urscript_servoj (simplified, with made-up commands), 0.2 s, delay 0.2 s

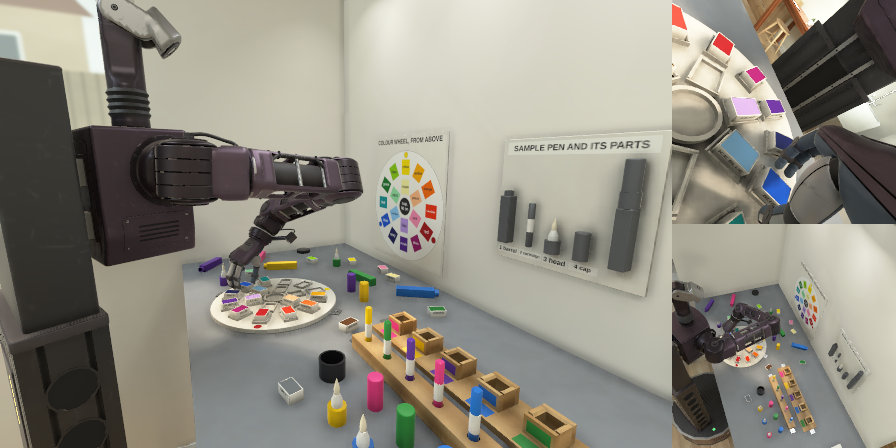R joints 86 15 -111 106 122 -67 -110, 288 39 31, -2 17 -99, -100 -7 1, 37, tips 13 14 104, 20 64 106, 5 64 105, -8 34 51, -18 34 46. Torso joints 621. Base. Camera -186 -688 349, 74 64 -19, 65 -76 -1
servoj([1.5063, 0.2574, -1.9407, 1.8493, 2.1225, -1.1719, -1.9146])
rq_move(137)
set_thumb([0.013, 0.014, 0.104])
set_index([0.020, 0.064, 0.106])
set_middle([0.005, 0.064, 0.105])
set_ring([-0.008, 0.034, 0.051])
set_little([-0.018, 0.034, 0.046])
set_torso([0.621])
set_base([0.000, 0.000, 0.0000])

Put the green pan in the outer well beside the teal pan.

servoj([1.5683, 0.2798, -1.9121, 1.9005, 2.1662, -1.1775, -1.8640])
rq_move(140)
set_ring([-0.008, 0.034, 0.055])
set_little([-0.018, 0.033, 0.049])
set_torso([0.619])
